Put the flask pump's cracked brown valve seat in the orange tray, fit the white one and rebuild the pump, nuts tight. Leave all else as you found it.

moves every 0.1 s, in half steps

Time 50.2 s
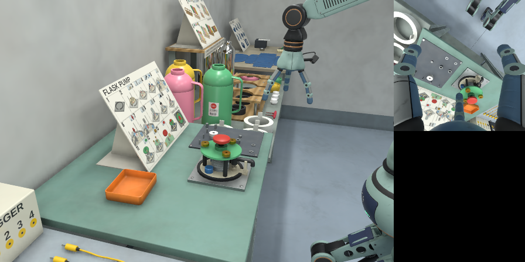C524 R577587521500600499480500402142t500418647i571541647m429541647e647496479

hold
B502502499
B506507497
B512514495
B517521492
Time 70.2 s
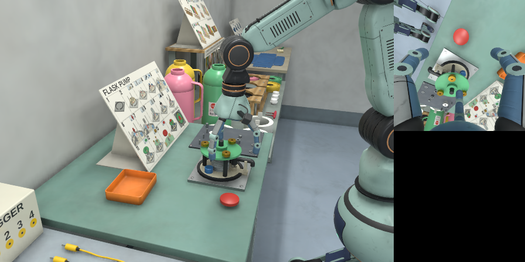C524 R523602452500600500403500522124t500431647i561535647m439535647e600499456

R501502524500602500500t500505500i491495500m509495500
R501506524500602500500t500505500i490494500m510494500
R501508524500600500500t500507500i489494500m510494500
R501510524500600502500t500508500i490494500m510494500
R501510524500600502500t500508500i490494500m510494500
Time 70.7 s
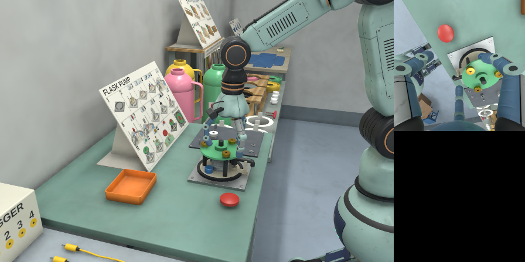C524 R523603460500600500472500596092t500441647i544526647m455526647e600499457

R501508524500602500500t500508500i490494500m510494500
R501508524500602500500t500508500i490494500m510494500
R501508524500602502500t500508500i490494500m511494500
R501508526500600502500t500511500i489494500m511494500
R501508526500602500500t500512500i490494500m511494500
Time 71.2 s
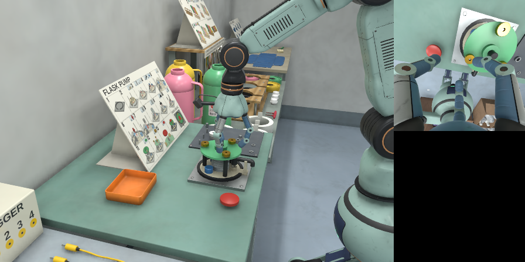C524 R524606466500600500563500578060t500455647i530517647m470517647e598499458

R499510524500602500500t500512500i495497500m505497500
R501514522500596500500t500512500i496498500m504498500
R501522518500578500500t500503499i498499499m502499499
R501526512500554500500t500503499i493496498m507496498
R500518506500528500500t500505500i499500500m501500500
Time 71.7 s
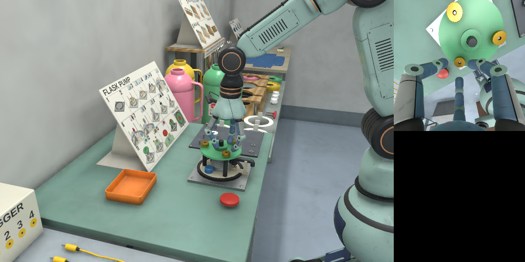C524 R524611472500600500599500511039t500468646i522513646m478513646e595501459

Rt500504501
Rt500504501
Rt500502500
R500502500500500500500i501500500m499500500
R498510502
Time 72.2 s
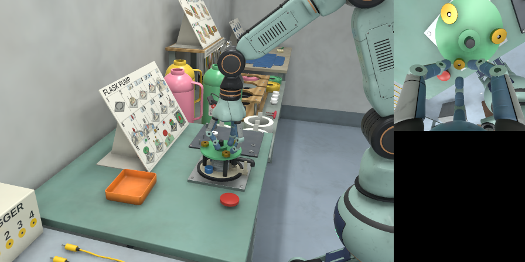C524 R524611472500600500600500507036t500473647i522513647m478513647e595501459

R498520502
R498524500
R500522500
R502514500
hold
